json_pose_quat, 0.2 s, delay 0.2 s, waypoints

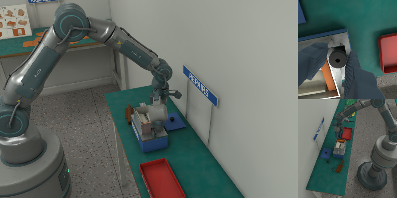R 592 85 157, -1 0 -100, -31 -95 0, 31. Base. Camera 438 -901 898, 9 84 -53, 99 -13 -3
{"arm": {"position": [0.592, 0.085, 0.157], "rotation": [0.001, -0.987, 0.159, 0.006], "gripper": 0.031}, "base": [0.000, 0.000, 0.000]}

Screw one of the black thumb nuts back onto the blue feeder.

{"arm": {"position": [0.596, 0.084, 0.157], "rotation": [0.000, -1.000, 0.025, 0.002]}}
